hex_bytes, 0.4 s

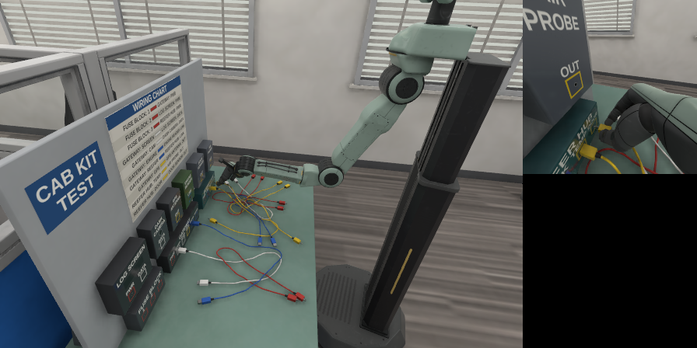R -170 765 1145, -57 82 7, 12 0 99, 3, tips 23 40 148, 22 69 150, 8 54 75, -14 52 67. Base. Camera 816, 2 53 85, 100 -4 0

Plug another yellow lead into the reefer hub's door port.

84280082F800800800FFF7FB81C7F48027E27F4800800800800800800800800800
